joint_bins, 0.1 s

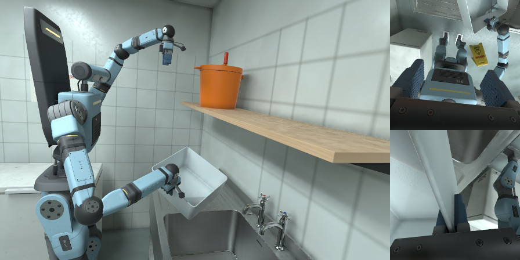R joints 21 38 -32 105 65 -78 90, 540 -227 1078, 11 51 -85, -80 -47 -38, 4. L joints 155 6 -124 66 -25 103 -133, 511 39 1777, 0 0 -100, 0 -100 0, 94. Torso joints 554. Camera 337 -1366 1620, 26 95 -17, 97 -25 8

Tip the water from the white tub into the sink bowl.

127 128 130 128 131 130 126 0 128 128 128 128 128 128 128 255 128
